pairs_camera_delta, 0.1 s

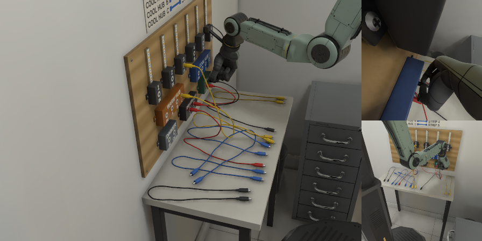R 126 -150 1493, -46 87 21, 40 -1 92, 0, tips 19 44 128, 24 70 131, 8 54 75, -13 52 67. Base. Camera 780, -6 -85 -53

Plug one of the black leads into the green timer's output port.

position x=+2 y=+1 z=-2 rotation rx=+0.0 ry=-0.6 rz=-0.2 grip=+1 thumb thumb_x=+0 thumb_y=-3 thumb_z=+0 index index_x=+0 index_y=+2 index_z=+0 middle middle_x=+0 middle_y=+0 middle_z=+0 ring ring_x=+0 ring_y=+0 ring_z=+0 | base forward=+0 left=+0 turn_left=+0.0
